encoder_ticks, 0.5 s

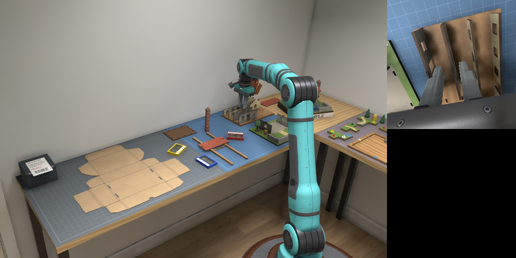R joints 23 17 86 0 77 67, 764 -303 89, 0 0 -100, 100 0 0, 24. Base. Camera -553 1078 942, 69 -55 -47, -61 -79 3
2314,2242,3025,2051,2922,2806,24,0,0,2048

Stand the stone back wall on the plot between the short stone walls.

2315,2248,3050,2051,2891,2805,24,0,0,2048
